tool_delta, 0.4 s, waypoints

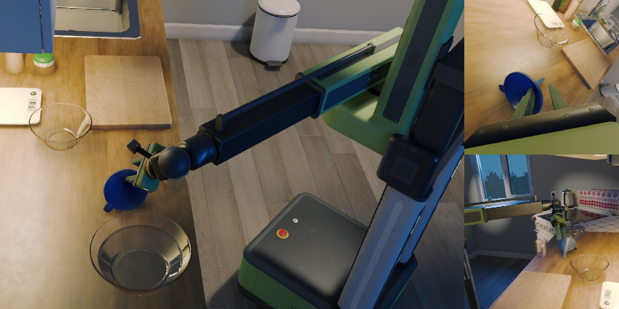R -89 1173 1211, -39 72 58, 22 -54 81, 36. Camera 1265, 9 66 74, 99 -14 0

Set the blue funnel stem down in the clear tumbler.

R500500500501500500464
